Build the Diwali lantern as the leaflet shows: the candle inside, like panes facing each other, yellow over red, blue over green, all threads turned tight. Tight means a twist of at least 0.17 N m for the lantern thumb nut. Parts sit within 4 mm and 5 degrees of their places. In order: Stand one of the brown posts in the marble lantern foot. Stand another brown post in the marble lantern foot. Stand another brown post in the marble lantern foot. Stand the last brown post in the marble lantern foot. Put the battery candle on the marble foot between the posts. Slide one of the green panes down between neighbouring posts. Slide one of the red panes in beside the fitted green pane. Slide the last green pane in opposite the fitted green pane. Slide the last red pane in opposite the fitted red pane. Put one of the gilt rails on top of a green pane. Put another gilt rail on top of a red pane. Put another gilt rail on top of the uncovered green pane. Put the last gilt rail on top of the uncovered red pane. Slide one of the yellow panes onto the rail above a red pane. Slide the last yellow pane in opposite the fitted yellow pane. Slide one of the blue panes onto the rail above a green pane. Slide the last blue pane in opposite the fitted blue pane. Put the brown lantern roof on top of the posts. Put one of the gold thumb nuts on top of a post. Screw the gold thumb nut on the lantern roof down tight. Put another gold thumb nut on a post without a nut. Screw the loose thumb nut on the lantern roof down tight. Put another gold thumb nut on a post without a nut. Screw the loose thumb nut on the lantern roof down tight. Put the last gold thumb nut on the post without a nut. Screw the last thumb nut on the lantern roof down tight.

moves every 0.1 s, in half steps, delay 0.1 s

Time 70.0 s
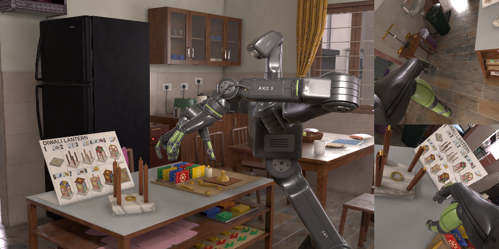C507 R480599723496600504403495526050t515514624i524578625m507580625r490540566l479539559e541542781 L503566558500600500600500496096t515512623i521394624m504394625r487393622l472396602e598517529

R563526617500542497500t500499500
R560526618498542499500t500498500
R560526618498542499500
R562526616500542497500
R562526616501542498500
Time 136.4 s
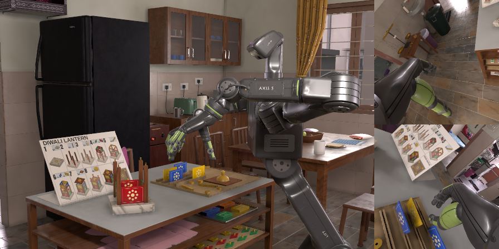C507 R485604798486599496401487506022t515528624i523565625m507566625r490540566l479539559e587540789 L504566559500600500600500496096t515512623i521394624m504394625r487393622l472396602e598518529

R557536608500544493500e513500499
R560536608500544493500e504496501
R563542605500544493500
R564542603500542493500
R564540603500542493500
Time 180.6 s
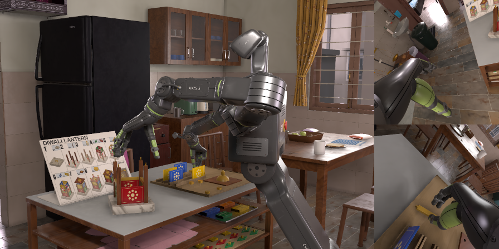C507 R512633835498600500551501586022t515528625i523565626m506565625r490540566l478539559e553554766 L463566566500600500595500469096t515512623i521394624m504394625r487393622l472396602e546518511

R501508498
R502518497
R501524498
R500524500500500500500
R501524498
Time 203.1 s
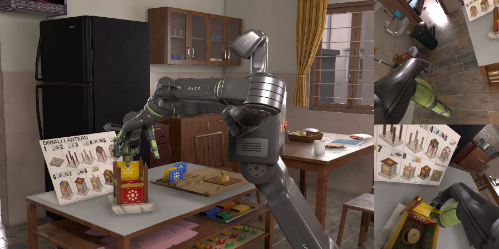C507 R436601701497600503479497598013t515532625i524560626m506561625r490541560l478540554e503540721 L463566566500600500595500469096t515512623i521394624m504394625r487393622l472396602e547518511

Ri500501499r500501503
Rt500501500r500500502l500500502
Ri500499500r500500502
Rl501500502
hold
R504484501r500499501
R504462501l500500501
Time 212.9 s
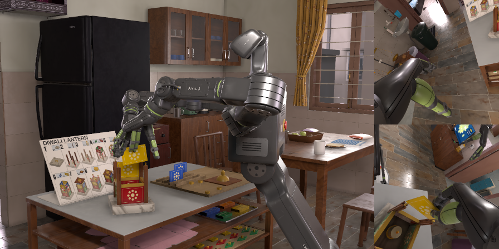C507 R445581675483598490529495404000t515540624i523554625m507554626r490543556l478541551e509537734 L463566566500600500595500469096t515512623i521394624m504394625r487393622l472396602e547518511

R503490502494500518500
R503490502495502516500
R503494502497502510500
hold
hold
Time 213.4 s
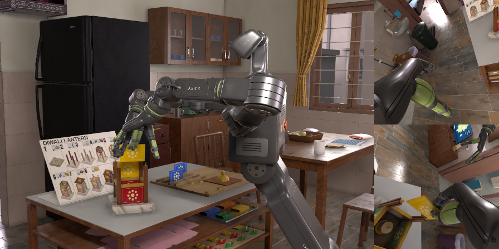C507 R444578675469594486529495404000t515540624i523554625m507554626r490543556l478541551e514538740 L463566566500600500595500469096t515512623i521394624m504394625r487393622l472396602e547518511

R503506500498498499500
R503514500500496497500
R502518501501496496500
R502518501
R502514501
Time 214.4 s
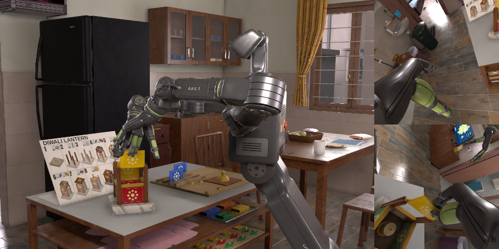C507 R444585675471595485531495405000t515540624i523554625m507554626r490543556l478541551e513542739 L463566566500600500595500469096t515512623i521394624m504394625r487393622l472396602e547518511

R502498501
hold
R502502501t501509497
R503516502t501508498i499496499r500500501
R503534502t501507498l500500501e495510496
R502544501501500498500r500499502l500500502
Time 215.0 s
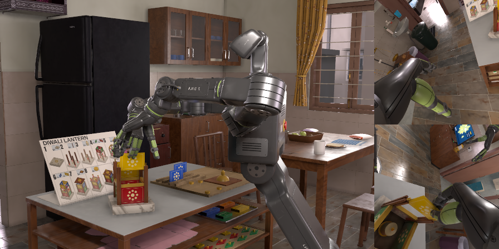C507 R444588675471595485531495405000t515540624i523554625m507554626r490543556l478541551e513544739 L463566566500600500595500469096t515512623i521394624m504394625r487393622l472396602e547518511

R502544501t501506498i500496499m499497499
R502542501r500499502l501499502
R502536504499502502500
R503526502i499497499r500500502
R503514502l500500501
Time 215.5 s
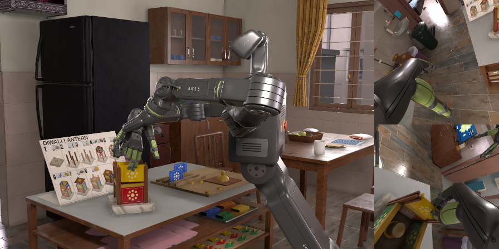C507 R443600675471595486530495405000t515539625i524554626m506554626r490542559l479540553e513549738 L463566566500600500595500469096t515512623i521394624m504394625r487393622l472396602e546518511

R504506501
Rt501506499
R502498501
hold
hold
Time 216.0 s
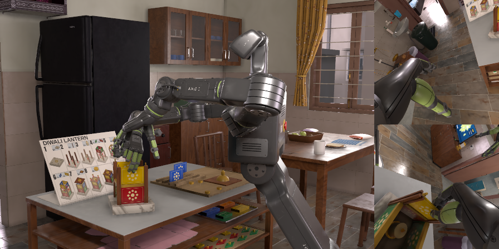C507 R443601675471595486530495405000t515539625i524554626m506554626r490542560l478540554e513550738 L463566566500600500595500469096t515512623i521394624m504394625r487393622l472396602e547518511

Rt501504499i499498499m500498499
Rt500501500i500499500m500499500
Rt500499500i500501500m500501500
Rt500497500i500503500m500503500
R503498502t500495500i500505500m500505500
Rt500491499i500509499m500509499r500500502l500500502
Rt500493499i500507499m500506499
Rt500496500i500504500
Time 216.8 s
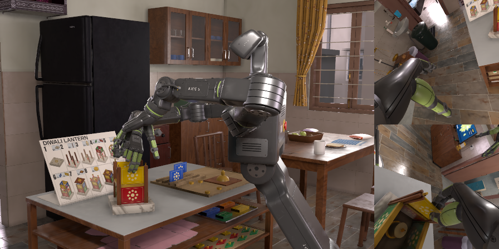C507 R443601675471595486530495405013t515532625i524561625m506561625r490542561l478540555e513550738 L463566566500600500595500469096t515512623i521394624m504394625r487393622l472396602e546518511

Rt500499500r500500502l500500502
hold
Rr499500502
Rl500500501
R503494500r500499501
R503476500r500499501
R505456504500502500500l501499501
R512446524498516499500r500499501e521470530
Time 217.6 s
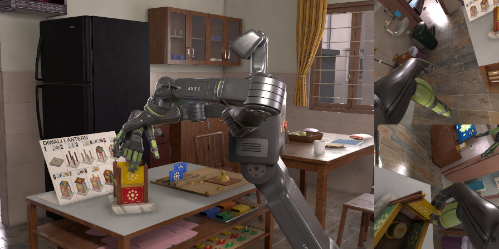C507 R444599675471595486530495405018t515530625i524563626m506563625r490541564l478540558e513550738 L463566566500600500595500469096t515512623i521394624m504394625r487393622l472396602e546518511

R520446547495532496500e539464553
R530460571494546495500r500499501e564470571 Le497502500
R539482585493558493500r500500501l500500501e584484578
R539484590490564493500e590478573
R539496590490564493500e591482561
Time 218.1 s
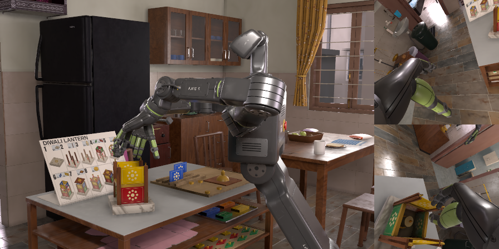C507 R449588689471595492497490401018t515530625i524563626m506563625r490540566l479539559e527542753 L463566566500600500595500469096t515512623i521394624m504394625r487393622l472396602e547518511

R537494589492562494500e593480552
R539500590491562491500e588480542
R539504590491564491500
R537508589493564493500
R536512590493564493500
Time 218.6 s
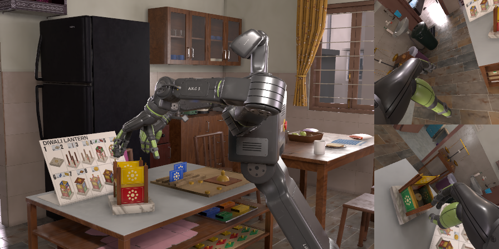C507 R459589714475597500440485421018t515530625i524563626m506563625r490540566l478539560e551537767 L463566566500600500595500469096t515512623i521394624m504394625r487393622l472396602e546518511

R538516591490564493500
R538520591490564493500
R536524590493564493500
R536528590493564493500
R536532590493564493500
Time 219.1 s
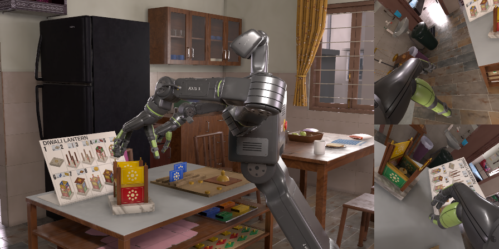C507 R469594739483598505406485470018t515530625i524563626m506563625r490540566l478539560e570537771 L463566566500600500595500469096t515512623i521394624m504394625r487393622l472396602e546518511

R535536592493564493500e533506499
R535540592491564491500e522504501
R535544592491564491500
R536550590493564493500
R534552589495562494500
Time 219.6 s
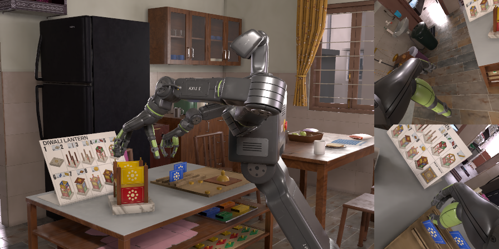C507 R479605764493600503405493530018t515530625i524563626m506563625r490540566l478539560e578540771 L464566566500600500595500469096t515512623i521394624m504394625r487393622l472396602e546518511

R531552579495556494500
R520548551496536495500
R511542523498516499500
R504524505500504500500
hold
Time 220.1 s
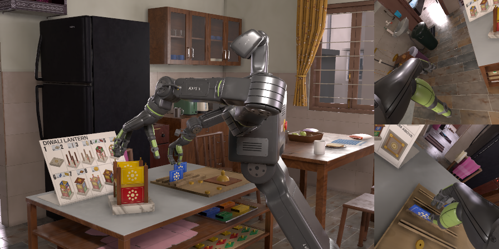C507 R486619781498600500424499565018t515530625i524563626m506563625r490540566l478539560e577543771 L463566566500600500595500469096t515512623i521394624m504394625r487393622l472396602e546518511

hold
hold
hold
R498498499
hold
R498498499
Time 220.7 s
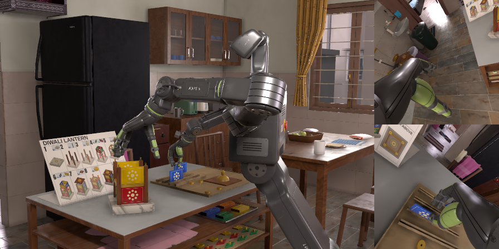C507 R485620781499600500424499565018t515530625i524563626m506563625r490540566l478539560e577544771 L464566566500600500595500469096t515512623i521394624m504394625r487393622l472396602e546518511

hold
hold
hold
R501510498
R501522498
R501526498
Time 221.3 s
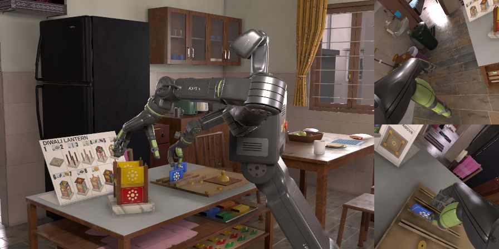C507 R485621781499600500424499566018t515530625i524563626m506563625r490540566l478539560e576544771 L464566566500600500595500469096t515512623i521394624m504394625r487393622l472396602e546518511

R502526501e490502500
R502526501e486502499
R500520500
R501512498
hold
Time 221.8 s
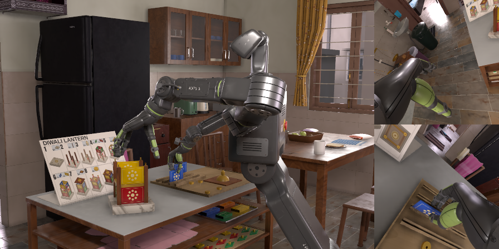C507 R485628781499600500424499565018t515530625i524563626m506563625r490540566l478539560e573545771 L463566566500600500595500469096t515512623i521394624m504394625r487393622l472396602e546518511

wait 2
Rt500506500i500494500m500496500
hold
Rt500506500i500494500m500496501
Rt500506499i500493499m500495500
Rt500505500i500494500m500495500
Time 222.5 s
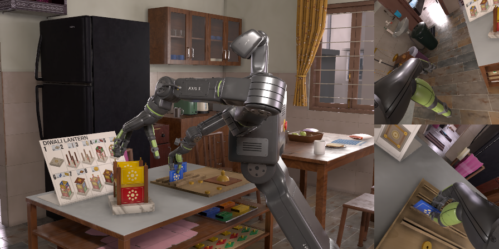C507 R485628781499600500424499565008t515536625i524557626m506559625r490540566l478539560e573545771 L463566566500600500595500469096t515512623i521394624m504394625r487393622l472396602e546518511

Rt500505500i500494500m500494500
Rt500499500i499500500m500495500
Rt501503498i499497498m500499499
Rt501509497i498495498m500498498r500500498l501500498
Rt501512496r500500497
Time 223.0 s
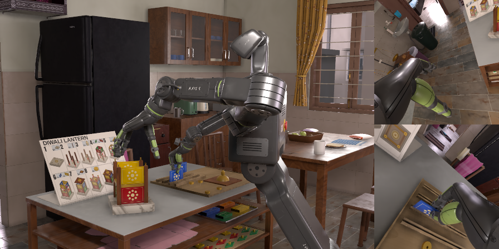C507 R485628781499600500424499566001t515537625i523552626m506553626r490540566l478539560e573545771 L464566566500600500595500469096t515512623i521394624m504394625r487393622l472396602e546518511

R500490500m500498499l501500497
R501472498t501510497i500498499r500500497l501500497
R497454488500496500500r500500497
R491444471500490500500l500500498
R481440444502482501500i500499499r500500497l500500498
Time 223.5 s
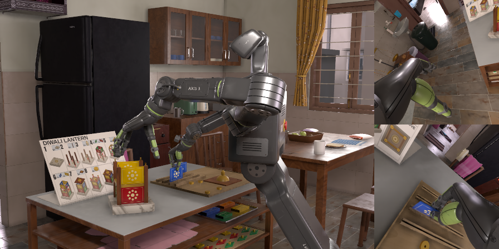C507 R485623780499600500424499565000t514538625i523550626m506553625r490540562l479539556e575544771 L463566566500600500595500469096t515512623i521394624m504394625r487393622l472396602e546518511

R471440414502472501500
R462442396500466503500t502510497i500500499m500497498r500501497l500501498
R461442390500466503500e467482498 Le500500500
R462444389502466501500i500500499r500501498l500501498e460478498
R461442390502464501500e452478495
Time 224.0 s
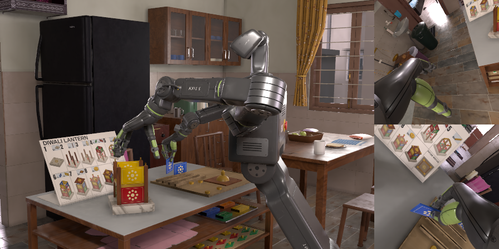C507 R477608757497600501410497544000t514538624i524550626m507554625r490541558l478540553e571541771 L464566566500600500595500469096t515512623i521394624m504394625r487393622l472396602e546518511

R461444390499464502500e449476492
R463442391499464502500i500500499m499496498r500501499l500501499 Le500498500
R463442391500464503500
R460440392500466503500
R463446391500466503500t503510497r499501499
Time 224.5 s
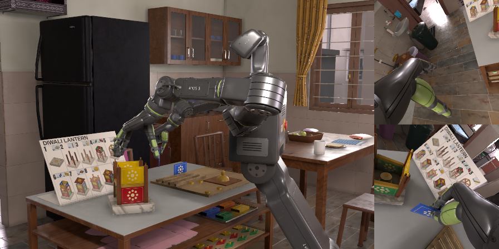C507 R466592727494600501401494511000t514538624i524550626m506554625r490542557l478542551e556533768 L463566566500600500595500469096t515512623i521394624m504394625r487393622l472396602e546518511

R463442391500464503500
R465444395500466503500
R466448401500468503500
R475468422500474503500
R486500455499484502500
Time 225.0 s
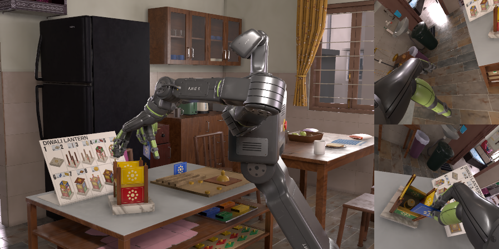C507 R456578698493600500402493479000t514538625i524550626m506554625r490542556l478542551e537526759 L463566566500600500595500469096t515512623i521394624m504394625r487393622l472396602e546518511

R496516482e487506493
R502512497499498502500e497500498
hold
hold
hold
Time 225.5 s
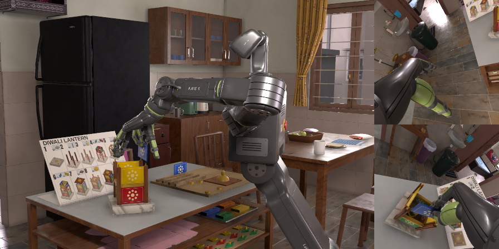C507 R454579691492600499404492471000t514538625i524550626m506554625r490542556l478542551e532526756 L463566566500600500595500469096t515512623i521394624m504394625r487393622l472396602e546518511

hold
hold
R503498502
R505498504
hold
